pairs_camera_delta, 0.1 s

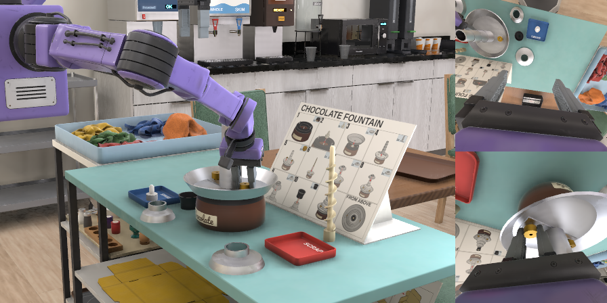R 43 77 1517, 10 79 61, -97 -5 23, 25. L -92 -324 1719, 0 97 23, -53 -19 83, 94. Base. Camera 537, 0 -97 -23

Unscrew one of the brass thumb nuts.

R: position x=+1 y=+0 z=+0 rotation rx=+0.0 ry=-25.8 rz=-6.0 grip=-8 | L: position x=-1 y=+0 z=+0 rotation rx=+0.0 ry=+0.0 rz=+0.0
